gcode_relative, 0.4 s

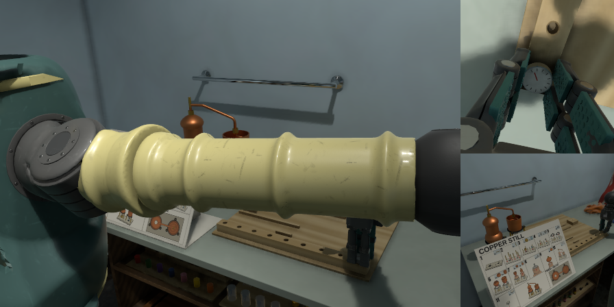R 577 -505 813, 0 0 -100, 100 5 0, 27. Camera -267 -781 1397, 74 58 -34, 60 -80 -6

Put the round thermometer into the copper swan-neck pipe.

G91 G1 X-0.3 Y0.3 Z6.2 A0.0 B0.0 C0.0 S0.0
